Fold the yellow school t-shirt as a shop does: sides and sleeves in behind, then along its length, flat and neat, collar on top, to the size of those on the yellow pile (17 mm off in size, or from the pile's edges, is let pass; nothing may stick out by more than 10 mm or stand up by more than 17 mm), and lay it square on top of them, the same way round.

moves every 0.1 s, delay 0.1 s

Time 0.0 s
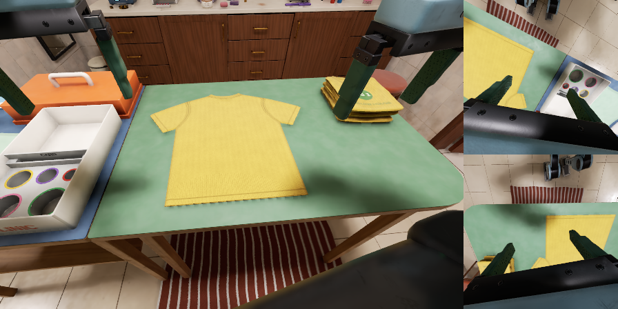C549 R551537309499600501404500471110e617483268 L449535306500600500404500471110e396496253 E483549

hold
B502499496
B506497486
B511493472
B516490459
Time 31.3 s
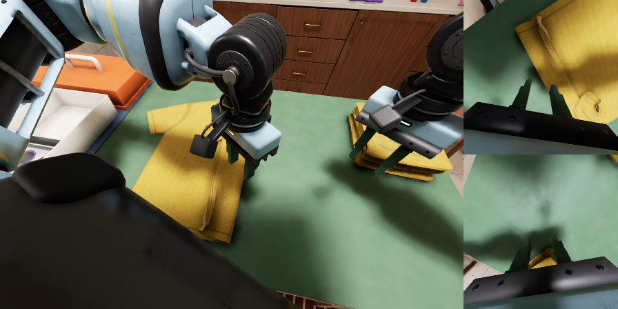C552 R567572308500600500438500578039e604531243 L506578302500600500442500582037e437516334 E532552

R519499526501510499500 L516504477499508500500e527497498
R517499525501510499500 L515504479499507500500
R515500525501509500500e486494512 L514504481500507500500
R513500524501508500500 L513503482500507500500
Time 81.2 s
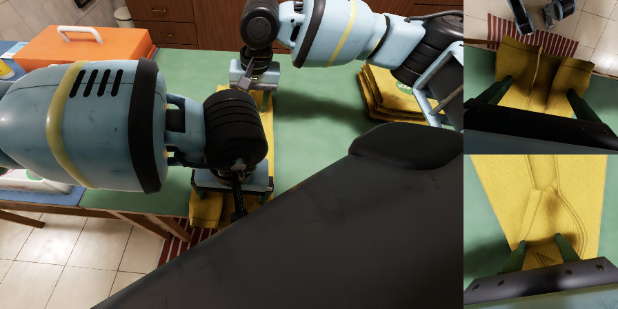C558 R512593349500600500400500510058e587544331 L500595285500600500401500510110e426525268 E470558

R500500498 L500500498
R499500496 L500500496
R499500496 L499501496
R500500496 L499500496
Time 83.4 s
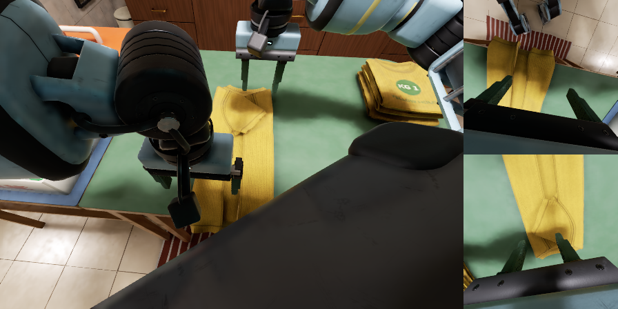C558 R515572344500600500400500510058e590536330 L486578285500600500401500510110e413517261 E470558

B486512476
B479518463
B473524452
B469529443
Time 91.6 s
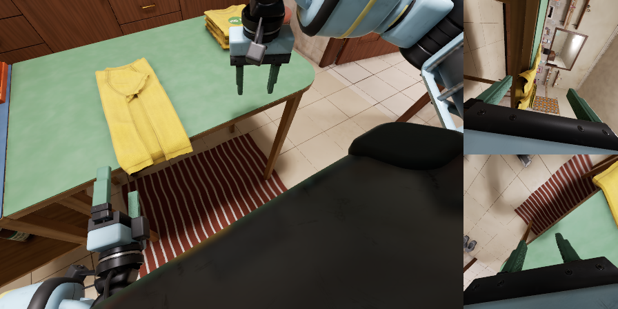C558 R512572342502600505400503493058e585535332 L443588292471500596500400500110e384572223 E470558

R492501496503489498500e493492502
R492501496504489498500e492496502
R492501496504488498500
R492502495504487498500
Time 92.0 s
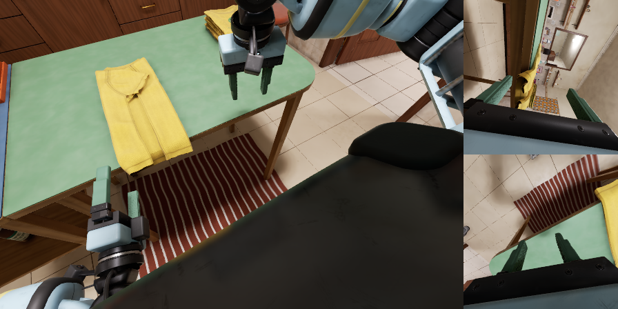C558 R508573340504599511403507476058e581533333 L443588292471500596500400500110e384572223 E470558

R491503495504487498500
R491502495504486498500
R491502495504486498500
R491502495504486497500
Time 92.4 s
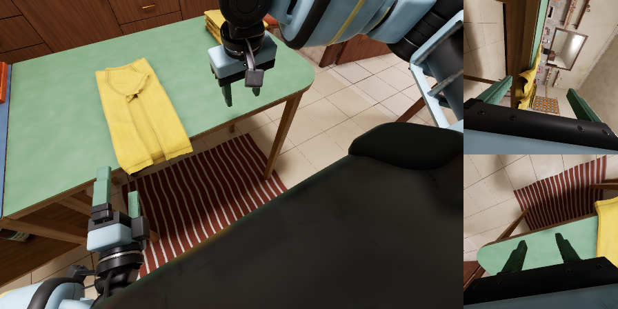C558 R504574338504598518411512457058e577533334 L443588292471500596500400500110e384572223 E470558

R490502495505485497500
R490502494505484498500
R491502494505484498500
R491503495505484497500e492496501
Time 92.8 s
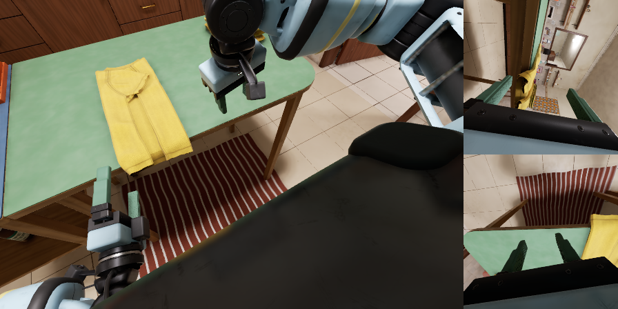C558 R500575335503596527423519439058e573533334 L443588292471500596500400500110e385572223 E470558

R490503495505484497500
R490502495505484497500
R490503494505483497503
R491503494505483497500
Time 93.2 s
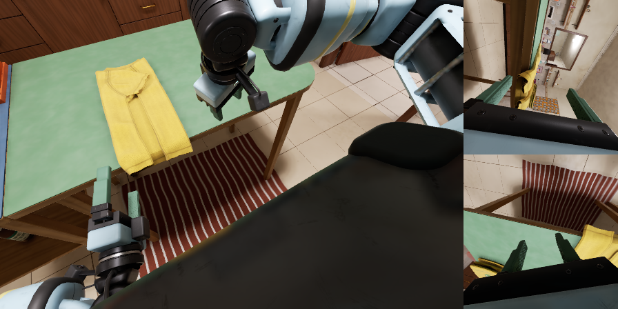C558 R496576333500594535442528424058e569532335 L443588292471500596500400500110e384572223 E470558

R491503495505483497500
R491503495506483498500
R491503495508484498500
R492503495510486498500
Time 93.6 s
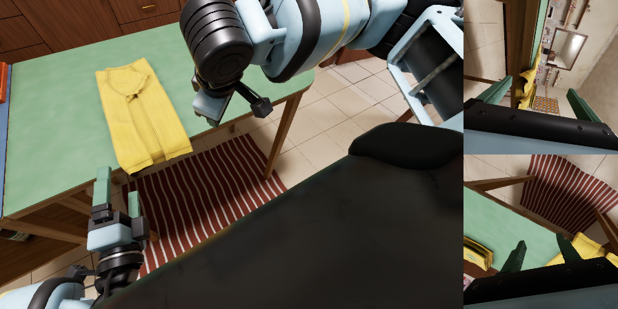C558 R492577331494590542465538414061e567532335 L443588292471500596500400500110e384572223 E470558

R492503495512487499500
R493503495513487500500e494496500
R494502494513488500503
R494502494513488500500
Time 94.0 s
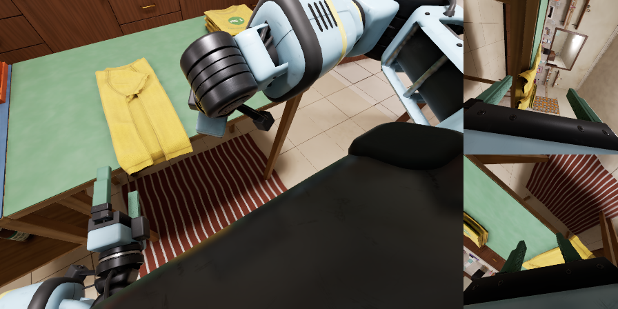C558 R488579328485581557483554418061e563531335 L443588292471500596500400500110e384572223 E470558

R494503494513487500500
R495503494513488500500 L500501501
R495503493513488500500 L501501501500499500495
R495503493512488500500 L501502500
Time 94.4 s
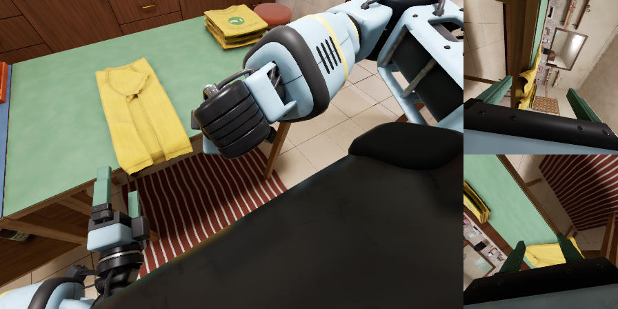C558 R486580326474568568498570429064e560532335 L443589292471500596500400500109e385572224 E470558

R495504494512488500503 L501502500500500500496
R495504494512489499500 L501502501
R495504493512489499500 L501503501500500500496
R495504493512490501500e491500500 L500503501
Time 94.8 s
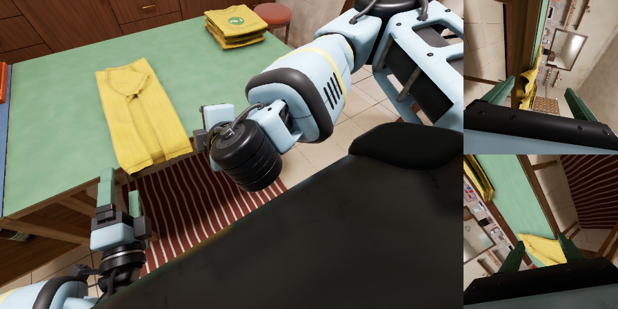C558 R483581323462555574510582444067e557534335 L443590293471500596500400500097e385573224 E470558

R495505493511491502500 L501503501500500500495
R494505494511493503500 L501502501
R495506494512495505500 L501503501500500500495
R496507493512495505500 L501503501
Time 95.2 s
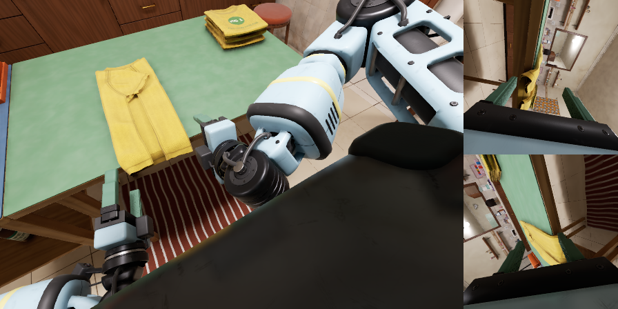C558 R481583320451540577513591461067e552537335 L443591293471500596500400500087e386574224 E470558

R496508493511495505503 L501503501500500500496
R496508493511495505500e488517497 L501502501
R496508492510496504500e493524497 L501502501500500500496
R496507493509496504500e497525496 L501503501
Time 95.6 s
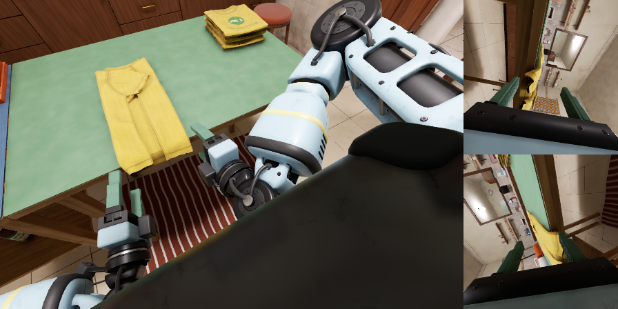C558 R479587317442522579508597478070e547545334 L444592293471500596500400500079e387574225 E470558

R497508494509496504500e500524496 L501503501500500500497
R497508494509496504500e501524495 L501502501
R497507494508496504500e503521496 L501502501
R497506494507497503500e501518496
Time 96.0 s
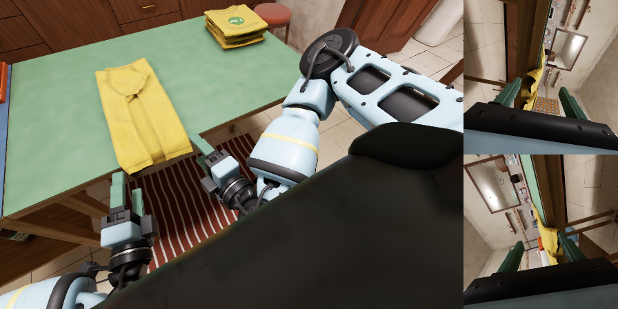C558 R478590314437508577503600492070e547555332 L444593294471500596500400500076e387575225 E470558

R497506495506498503500e500515496 L500501500
R498504497504498502500e500508498 L500501500
L500501500500500500497
hold
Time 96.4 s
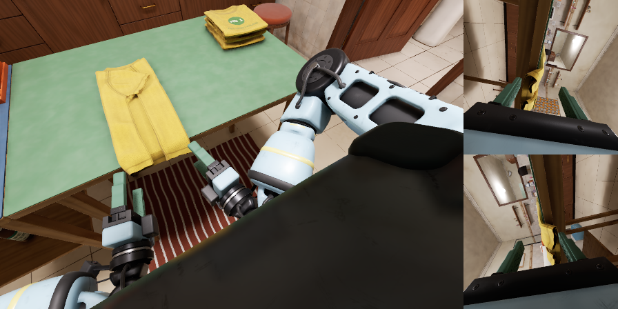C558 R477592312434500576500600500070e547559331 L445594294471500596500400500076e387575225 E470558

hold
hold
hold
R498502501500500500503e502504499 L500502502
R496505503500500500506e504507498 L500503505500500500503
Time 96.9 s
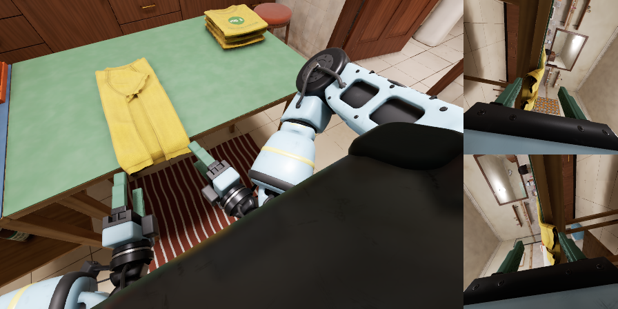C558 R477592312434500575500600500070e548559331 L444593294471500596500400500073e387575225 E470558

R494506504e505508498 L500504507
R494505505e505507498 L499503507
R493502506e506505499 L499502508
R492501507e506504499 L498501509
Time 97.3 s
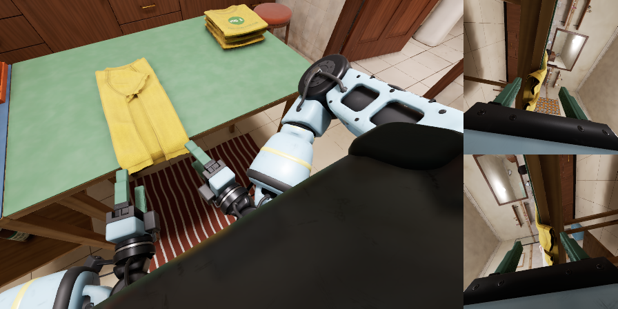C558 R474594314435500576500600500076e550562330 L444595297471500596500400500076e388575226 E470558

R492500508e506503500 L497500510
R492500508e506503500 L497500510
R493500509e506502500 L497500510
R494500509e506503499 L497500509
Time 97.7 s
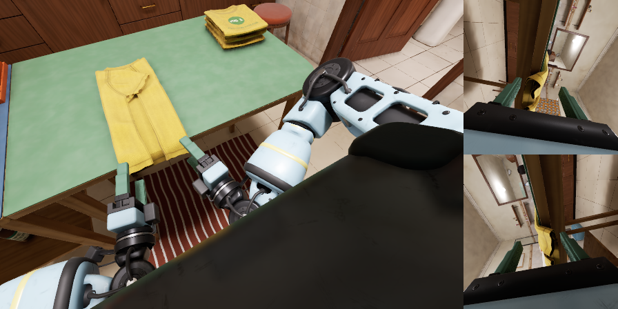C558 R470594318435500576500600500076e553563330 L443595301471500596500400500076e388574227 E470558

R495501507e506504499 L497500507
R495500506e505504499 L498500506
R497500504
L499500501
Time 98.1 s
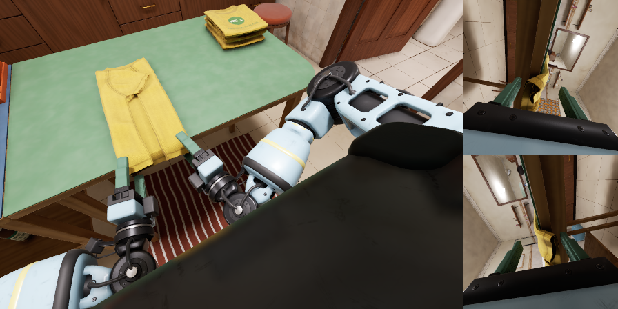C558 R468594321435500576500600500076e555565330 L442595304471500596500400500076e388573228 E470558

hold
R500500500500500500496 L500500500500500500496
L500500500
R500500500500500500496 L500500500500500500496
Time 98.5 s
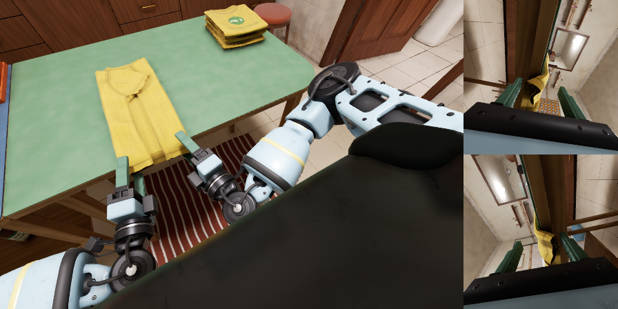C558 R468594321434500576500600500072e555565330 L442595305471500596500400500072e388573228 E470558

R500500500500500500496
L500500500500500500496
R500500500500500500496
L500500500500500500496
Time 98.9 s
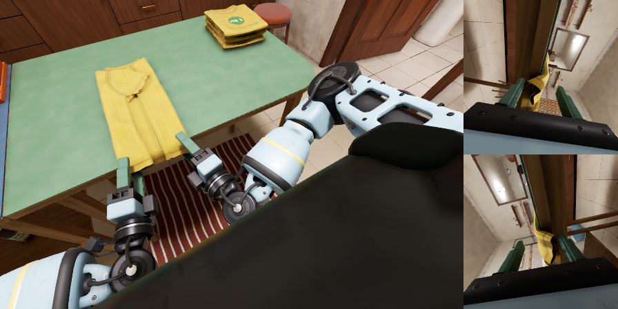C558 R468594321434500576500600500064e555565330 L442595305471500596500400500064e388573228 E470558

R500500500500500500496
L500500500500500500496
R500500500500500500496
L500500500500500500496
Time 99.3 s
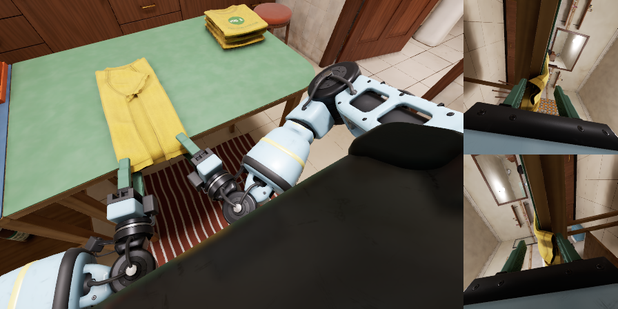C558 R468594321434500576500600500056e555565330 L442595305471500596500400500056e388573228 E470558

R500500500500500500496
L500500500500500500496
R500500500500500500496
L500500500500500500496
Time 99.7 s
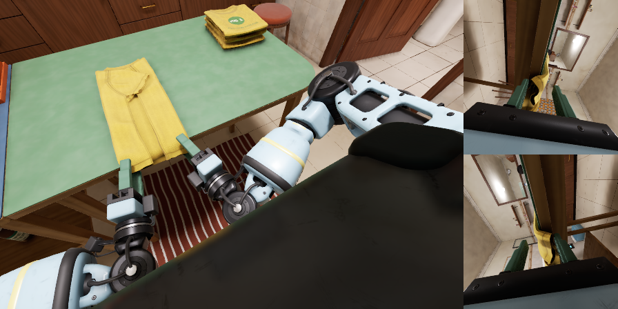C558 R468594321434500576500600500048e555565330 L442595305471500596500400500048e388573228 E470558

R500500500500500500496
L500500500500500500496
R500500500500500500496
L500500500500500500496
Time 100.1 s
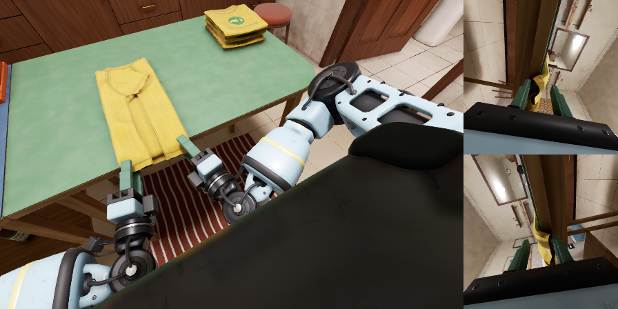C558 R468594321434500576500600500040e555565330 L442595305471500596500400500040e388573228 E470558

R500500500500500500496
L500500500500500500496
R500500500500500500496
L500500500500500500496
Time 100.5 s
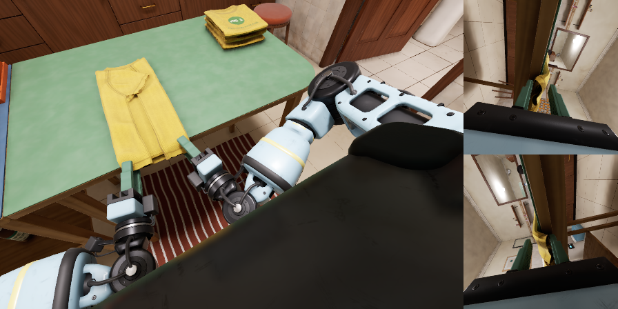C558 R468594321434500576500600500032e555565330 L442595305471500596500400500032e388573228 E470558

R500500500500500500496
L500500500500500500496
R500500500500500500496
L500500500500500500496
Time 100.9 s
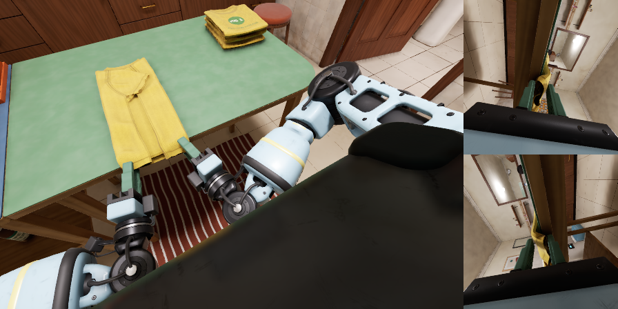C558 R468594321434500576500600500024e555565330 L442595305471500596500400500024e388573228 E470558

R500500500500500500496
L500500500500500500496
R500500500500500500496
L500500500500500500497
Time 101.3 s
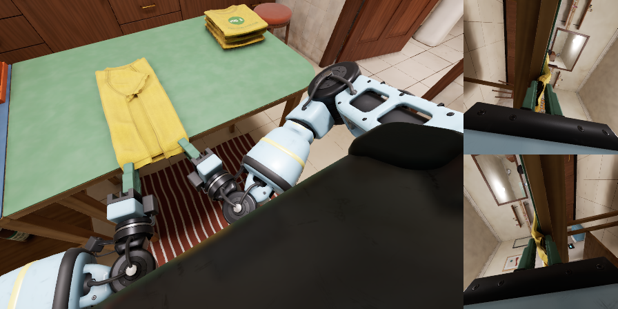C558 R468594321434500576500600500016e555565330 L442595305471500596500400500016e388573228 E470558

R500500500500500500497
hold
hold
R500500500500500500496 L500500500500500500496
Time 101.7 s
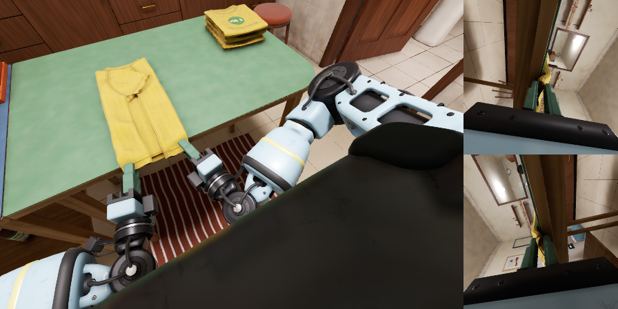C558 R468594321434500576500600500013e555565330 L442595305471500596500400500013e388573228 E470558

hold
R500500500500500500497 L500500500500500500497
hold
hold
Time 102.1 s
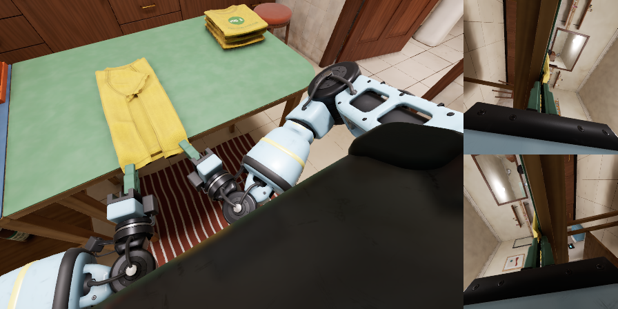C558 R468594321434500576500600500005e555565330 L442595305471500596500400500004e388573228 E470558

hold
L500500500500500500497
R500499500
R500497500497500498500 L500497500497500498500
R500494500495500497500 L499494500495500497505
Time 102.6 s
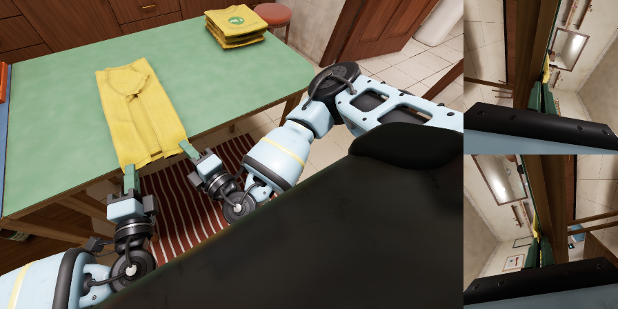C558 R468594321435502576501600498005e555564330 L442595305471502596499400502004e387573228 E470558

R500493500493500496500 L499492501493500496500
R500492501492500496500 L500493501492500496500
R500491501492500495500 L500492501492500495500e495488503
R499492501491500495500 L499491502491500495500
